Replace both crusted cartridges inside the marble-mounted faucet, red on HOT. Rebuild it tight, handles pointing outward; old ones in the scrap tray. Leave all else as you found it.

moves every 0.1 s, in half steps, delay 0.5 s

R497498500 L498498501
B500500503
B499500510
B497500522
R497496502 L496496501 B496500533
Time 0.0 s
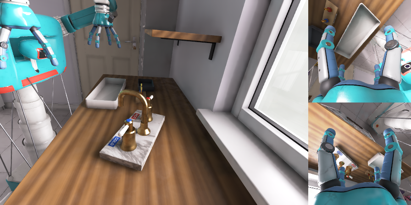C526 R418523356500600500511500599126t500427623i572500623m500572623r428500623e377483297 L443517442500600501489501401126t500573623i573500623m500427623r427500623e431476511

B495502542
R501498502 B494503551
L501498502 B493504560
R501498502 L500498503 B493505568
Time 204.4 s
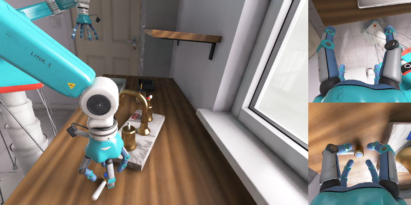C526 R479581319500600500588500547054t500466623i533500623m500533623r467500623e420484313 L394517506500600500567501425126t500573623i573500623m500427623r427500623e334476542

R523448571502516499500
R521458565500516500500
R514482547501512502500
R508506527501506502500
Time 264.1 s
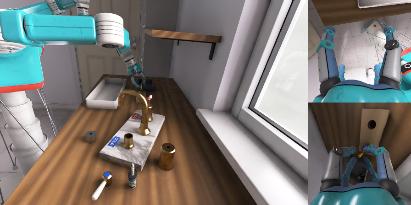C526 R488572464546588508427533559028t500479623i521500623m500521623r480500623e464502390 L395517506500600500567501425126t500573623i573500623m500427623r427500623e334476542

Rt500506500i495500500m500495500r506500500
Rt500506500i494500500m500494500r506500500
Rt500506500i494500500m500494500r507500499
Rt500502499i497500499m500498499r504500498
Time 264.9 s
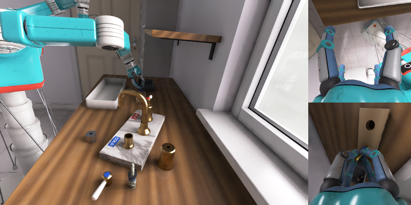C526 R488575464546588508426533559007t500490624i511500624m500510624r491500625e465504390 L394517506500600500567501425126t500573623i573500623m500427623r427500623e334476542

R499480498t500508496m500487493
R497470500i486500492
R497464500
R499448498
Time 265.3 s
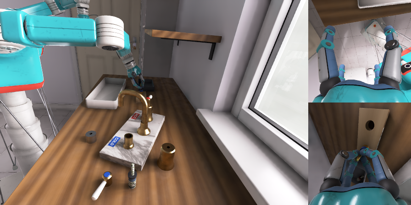C526 R488575463546588508426533559004t500492623i510500623m500509623r493500623e465504390 L395517506500600500567501425126t500573623i573500623m500427623r427500623e334476542

R499424496
R498406488e495450484
R498396481e493444478
R499398463500500503500
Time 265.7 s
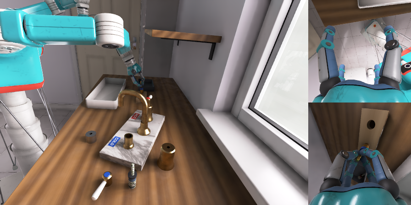C526 R488570464546588508426533559004t500492623i510500623m500509623r493500623e465502389 L394517506500600500567501425126t500573623i573500623m500427623r427500623e334476542

R498408440
R498432417500500503500
R497458400498500504500
R498474392499502506500
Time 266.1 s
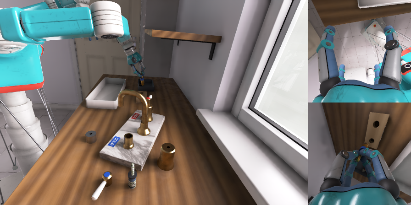C526 R488554462546588508427533559003t500492623i510500623m500509623r493500623e464494387 L394517506500600500567501425126t500573623i573500623m500427623r427500623e334476542

R499480389499502506500
R497480390499500506500
R497478390498500504500
R499480389497500505500
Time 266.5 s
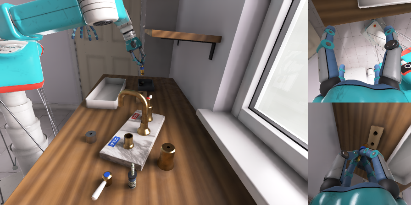C526 R488537447544589508426532559003t500492623i510500623m500509623r493500623e462485373 L394517506500600500567501425126t500573623i573500623m500427623r427500623e334476542

R499480389498500507500i485501491m501487492
R497480390499500506500
R497480390498500504500
R497480390498500504500
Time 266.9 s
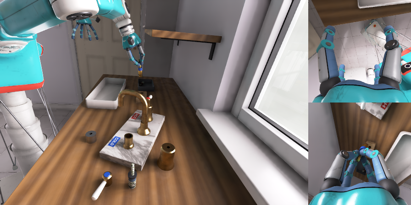C526 R487532423541591507425529559003t500492623i510500623m500509623r493500623e455483350 L395517506500600500567501425126t500573623i573500623m500427623r427500623e334476542

R497480390499500506500e430508441
R499480389499500506500e432516447
R500480390499500506500i486501492m501487493r513501492e435512457
R497486390497500505500e437510463
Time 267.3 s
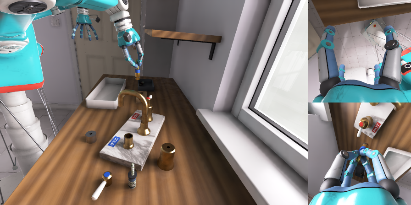C526 R487528396537593506424526559003t500492623i510500623m500509623r493500623e438483326 L394517506500600500567501425126t500573623i573500623m500427623r427500623e334476542

R498496392497500505500i486501492m501487493
R498524404i485501492m501487493r513501493
R498564427500500503500i485501492m501487493r513501493
R500590454i485501492m501487493r513501493
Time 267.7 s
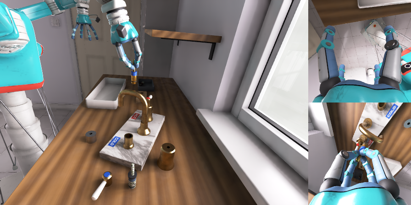C526 R487525374533594506423523559003t500492623i510500623m500509623r493500623e426484316 L394517506500600500567501425126t500573623i573500623m500427623r427500623e334476542

R500600474498500501500i485501491m502487492r513501492e488506494
R498590488i485501491m502487492r513501492e502506499
R499568496i485501491m502487492r513501492e507502502
R498542497i485501492m502487493r513501493
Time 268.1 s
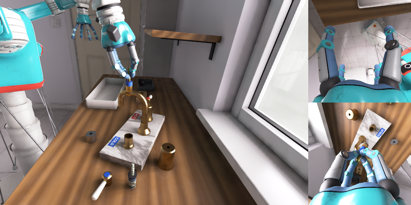C526 R487531351530595505422521558003t500492623i510500623m500509623r493500623e411487308 L394517506500600500567501425126t500573623i573500623m500427623r427500623e334476542

R499516498i485501492m502487493r513501493
R500502500i485501492m502487493r513501493
Ri485501491m502487492r513501492
Ri485501491m502486492r513501492
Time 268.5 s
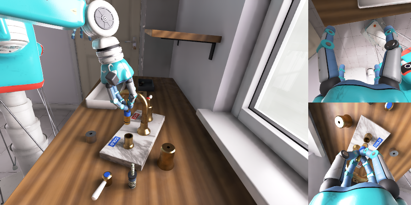C526 R487551347529596505421521558003t500492623i510500623m500509623r493500623e410488307 L394517506500600500567501425126t500573623i573500623m500427623r427500623e334476542

Ri485501491m502486492r513501492
Ri485501491m502487492r513501492
R501504502i485501491m502487492r513501492
R504516505497502500500i485501491m502487492r513501492
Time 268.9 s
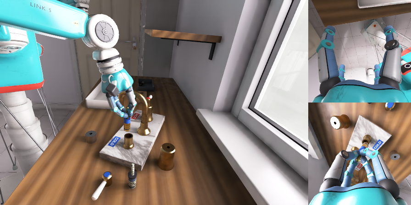C526 R487553347529596505421521558003t500492623i510500623m500509623r493500623e410487308 L394517506500600500567501425126t500573623i573500623m500427623r427500623e334476542

R505522503494502499500i485501491m502487493r513501493
R504518502i485501491m502487493r513501493
R500516500i485501491m502487492r513501493
R499516498t501507496i485501491m502486492r513501492
R499510498i485501491m502486492r513501492
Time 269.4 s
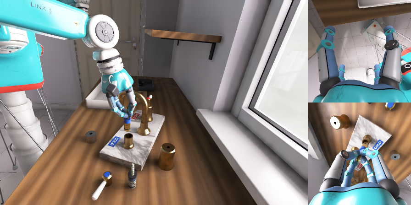C526 R487554348529596505421521558003t500492623i510500623m500509623r493500623e411487308 L394517506500600500567501425126t500573623i573500623m500427623r427500623e334476542

Ri485501491m502486492r513501492
Ri485501491m502486492r513501493
Ri485501491m502486492r513501493
Ri485501491m502486492r513501493
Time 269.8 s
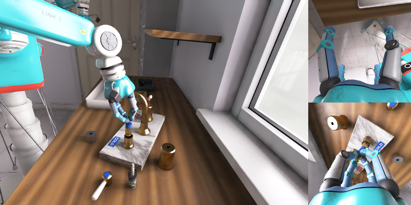C526 R488559348529596502422522558003t500492623i510500623m500509623r493500623e413487309 L394517506500600500567501425126t500573623i573500623m500427623r427500623e334476542

R500506500i485501490m502486492r513501492
R499520498i485501490m502486492r513501492
R499526498i485501491m502486492r513501492
R499524498i485501491m502486492r512501493
R499516498t500503498i492501496m501493496r506501497
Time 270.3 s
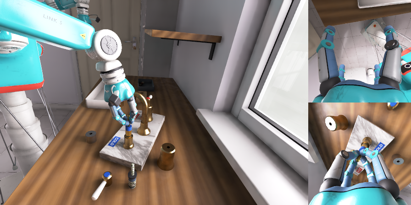C526 R488560348529596502422522558003t500492623i510500623m500509623r493500623e414487309 L394517506500600500567501425126t500573623i573500623m500427623r427500623e334476542

Rt500501500i499500500m500499500r501500500
R499498498t500499500i501500500m500502500r499500500
Rt500497500i503500500m500503500r497500500
Rt500496499i503500499m500503499r496500499
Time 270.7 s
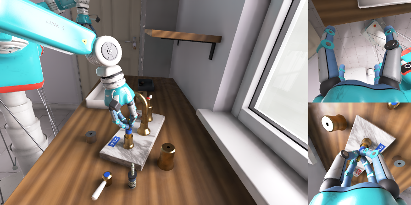C526 R488564348529596502422522558003t500492623i510500623m500509623r493500623e415486310 L394517506500600500567501425126t500573623i573500623m500427623r427500623e334476542

Rt500492500i508500500m500507500r490500500
Rt500491500i508500500m500509500r489500500
hold
Rt500496500
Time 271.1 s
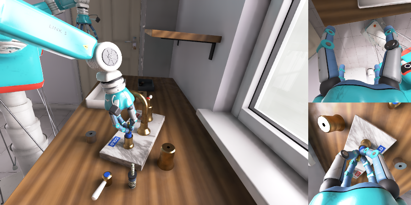C526 R488567348529596502422522559006t500491623i511500624m500510624r492500624e416486310 L394517506500600500567501425126t500573623i573500623m500427623r427500623e334476542

hold
hold
hold
R499482498t500494500i506500500m500506500r494500500
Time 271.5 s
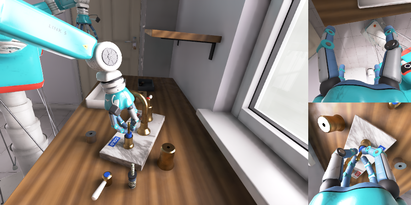C526 R488567348529596502422522559022t500482623i518500623m500517623r483500623e416486310 L394517506500600500567501425126t500573623i573500623m500427623r427500623e334476542

R499462498e487506493
R500448500e483506491
R500442497r497500500e485502494
R504450476498500507500e489500496
R511462453498498514500e500502500
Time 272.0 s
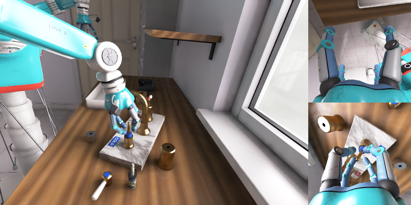C526 R488566348529596502422522558028t500480623i521500623m500521623r480500623e415486310 L394517506500600500567501425126t500573623i573500623m500427623r427500623e334476542

R518488432499496518500
R519514421497496522500
R519530418497498522500
R520536423499498521500
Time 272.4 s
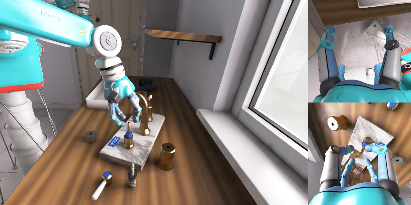C526 R488557348529596502422522558039t500474623i526500623m500526623r474500623e413487308 L394517506500600500567501425126t500573623i573500623m500427623r427500623e334476542

R515542432498498520500
R512544447497498515500
R508538468
R503530485498500501500
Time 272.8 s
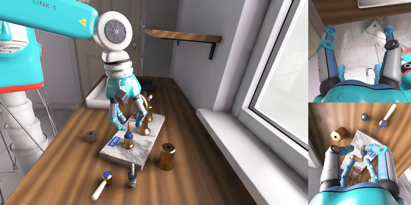C526 R491554334516599501418512556039t500474623i526500623m500526623r473500623e415487309 L394517506500600500567501425126t500573623i573500623m500427623r427500623e334476542

R499516493500500500500
hold
hold
hold
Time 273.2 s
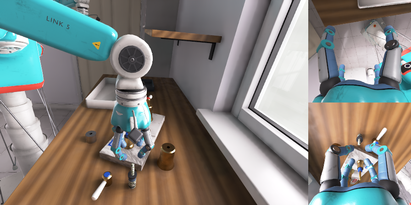C526 R495564319501600500417501555039t500474623i526500623m500526623r473500623e425487314 L394517506500600500567501425126t500573623i573500623m500427623r427500623e334476542

hold
R500514500
R501532502
R503538500
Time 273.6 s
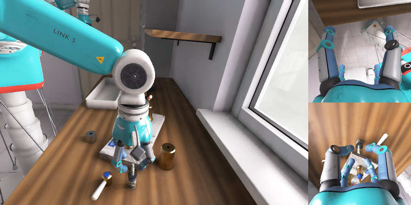C526 R495568317500600500416500555039t500474623i526500623m500526623r473500623e427488315 L394517506500600500567501425126t500573623i573500623m500427623r427500623e334476542

R502536499
R499534498
R500530500
R500516500
hold
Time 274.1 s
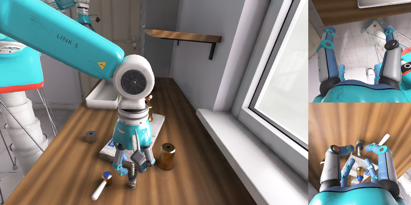C526 R495572318500600500416500555039t500474623i526500623m500526623r473500623e429488316 L394517506500600500567501425126t500573623i573500623m500427623r427500623e334476542

hold
R496498498t500503500i496500500m500496500r505500500
Rt500504500i495500500m500495500r506500500
Rt500504500i495500500
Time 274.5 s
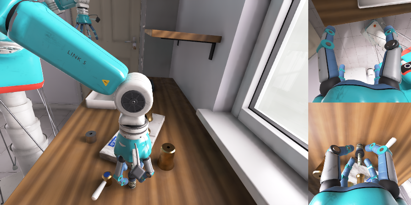C526 R496580317500600500417500555039t500474623i526500623m500526623r473500623e433489319 L394517506500600500567501425126t500573623i573500623m500427623r427500623e334476542

Rt500504500i495500500m500495500r506500500
Rt500504500i495500500m500495500r506500500
Rt500504500i495500500m500495500r506500500
Rt500504500i495500500m500495500r506500499
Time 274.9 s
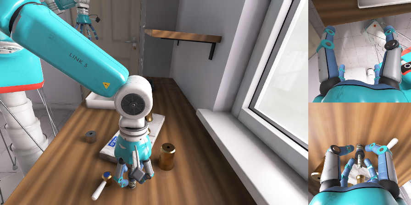C526 R495581318500600500417500555038t500474623i526500623m500526623r474500623e433489319 L394517506500600500567501425126t500573623i573500623m500427623r427500623e334476542

Rt500504500i494500500m500495500r506500499
Rt500504501i497500500m500495500r502500500
Rt500501500i499500499m500497500r501500500
Rt500503498i493500496m500495497r507500496
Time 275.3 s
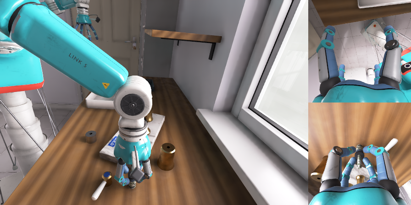C526 R495581317500600500417500555027t500480623i520500623m500520623r481500624e433489319 L394517506500600500567501425126t500573623i573500623m500427623r427500623e334476542

Rt500506496i488500494m500490494r512500494
Rt500509495i485500492m500487492r515500492
Ri485500493m500487494
Rm500488494
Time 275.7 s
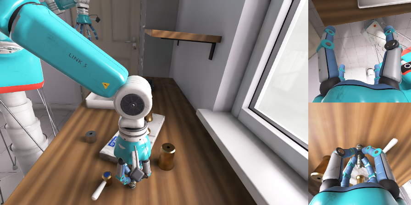C526 R495581317500600500417500555019t500483623i517500624m500516624r485500624e433489319 L394517506500600500567501425126t500573623i573500623m500427623r427500623e334476542

hold
hold
R497484500e497492500
R497466500e489490493
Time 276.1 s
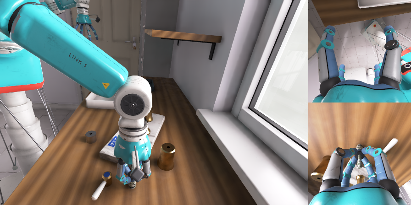C526 R495581317500600500417500555017t500484623i516500623m500514622r486500623e433489319 L394517506500600500567501425126t500573623i573500623m500427623r427500623e334476542

R497456500
R500452500
R499456498
R500462500
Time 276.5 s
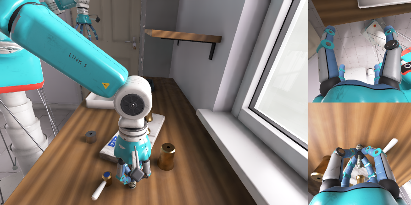C526 R495581317500600500417500555017t500484622i515500623m500514623r486500623e433489319 L394517506500600500567501425126t500573623i573500623m500427623r427500623e334476542

R500478500
hold
hold
R496478508
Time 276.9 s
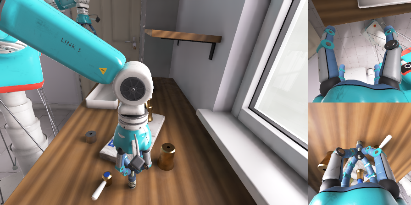C526 R495572317500600500417500555017t500484622i515500623m500514623r486500623e430486317 L394517506500600500567501425126t500573623i573500623m500427623r427500623e334476542

R493458523
R487450551
R480452577
R476458593
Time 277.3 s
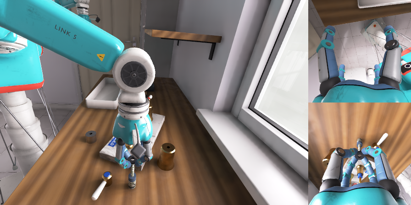C526 R495568317500600500416500555017t500484622i515500623m500514623r486500623e428486316 L394517506500600500567501425126t500573623i573500623m500427623r427500623e334476542

R476468598e499502498
R480496585
R486522562
R490530533
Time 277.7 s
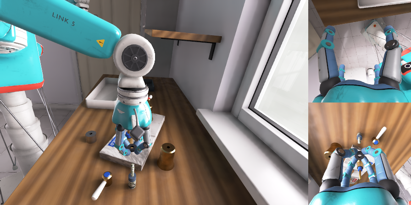C526 R494561323500600500416500555017t500484622i515500623m500514623r486500623e425485315 L394517506500600500567501425126t500573623i573500623m500427623r427500623e334476542

R496526511
R499520498
R500516497
hold
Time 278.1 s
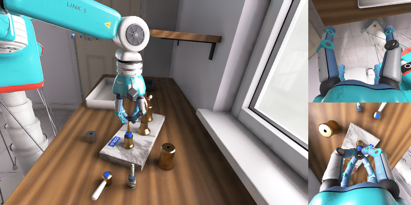C526 R489555343501600500416501555017t500484622i515500623m500514623r486500623e424484314 L394517506500600500567501425126t500573623i573500623m500427623r427500623e334476542

R499500498
hold
hold
R500508500
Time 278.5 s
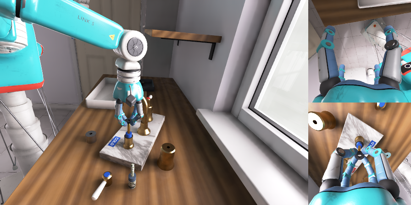C526 R488561348500600500416500555017t500484622i515500623m500514623r486500623e426485316 L394517506500600500567501425126t500573623i573500623m500427623r427500623e334476542

R500518500
R499522498
R499522498
R499520498
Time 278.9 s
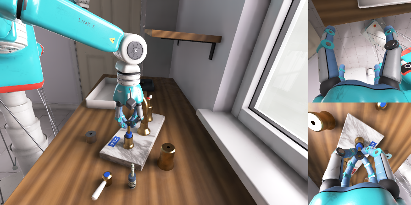C526 R488563348500600500416500555017t500484622i515500623m500514623r486500623e426485316 L394517506500600500567501425126t500573623i573500623m500427623r427500623e334476542

R500518500t500506497i490499496m500491496r511499495
R500510500t500502499i496500499m500497499r504500499
Rt500499500i501500500m500501500r499500500
Rt500498500i502500500m500502500r498500500
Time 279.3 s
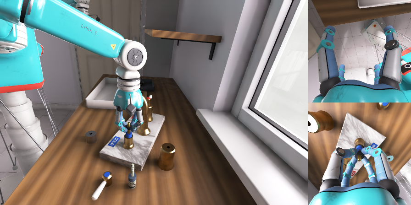C526 R488567348500600500416500555017t500484622i515500623m500514623r486500623e428485317 L394517506500600500567501425126t500573623i573500623m500427623r427500623e334476542

Rt500497500i503500500m500503500r497500500
Rt500496500i504500500m500504500r496500500
Rt500492501i509500500m500509500r490500500
Rm500509500
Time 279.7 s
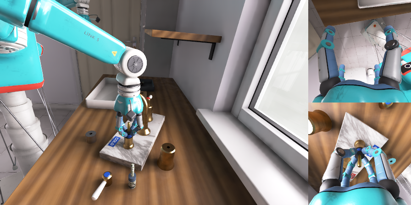C526 R488570348500600500416500555018t500484623i516500624m500515623r485500624e429485318 L394517506500600500567501425126t500573623i573500623m500427623r427500623e334476542

Rt500495500
hold
hold
hold
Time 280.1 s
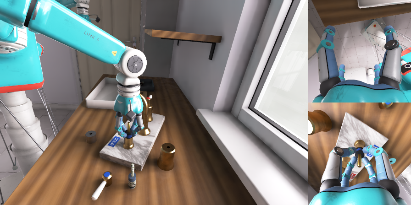C526 R488570348500600500416500555025t500480623i520500624m500519623r482500623e429485318 L394517506500600500567501425126t500573623i573500623m500427623r427500623e334476542

Ri500500499
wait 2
R497476500
R497454500
R499438498
R501434494t500504500i497500500m500496500r505500500
R506444469500498500500i496500500m500495500
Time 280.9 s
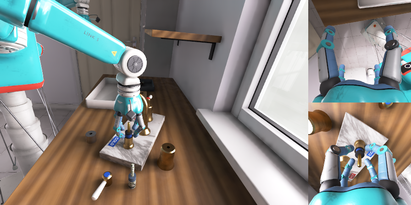C526 R488570348500600500416500555040t500474623i527500623m500527623r474500623e429485318 L394517506500600500567501425126t500573623i573500623m500427623r427500623e334476542

R514462438500494500500t500504500i496500500m500495500
R520492415500490500500t500501500i498500500m500498500r502500499e491508492
R521522404500490500500t500504499i495500499m500495498r507500498
R522538409500490500500t500501500i498500500m500499500r501500500
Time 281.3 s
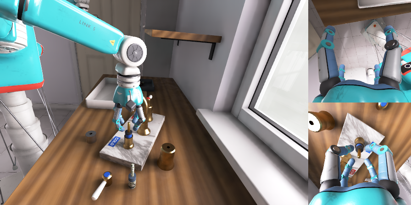C526 R488560348500600500416500555040t500474623i527500623m500527623r474500623e425484315 L394517506500600500567501425126t500573623i573500623m500427623r427500623e334476542

R519544418498492501500t500502499i497500499m500496499r504500499
R514542443497494500500t500500501i500500501m500501501r498500501
R506534469
R502518486
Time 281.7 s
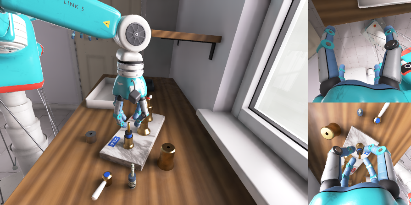C526 R491555336500600500414500551031t500478623i523500623m500522623r478500623e423484314 L394517506500600500567501425126t500573623i573500623m500427623r427500623e334476542

R500504497
hold
hold
R499514498
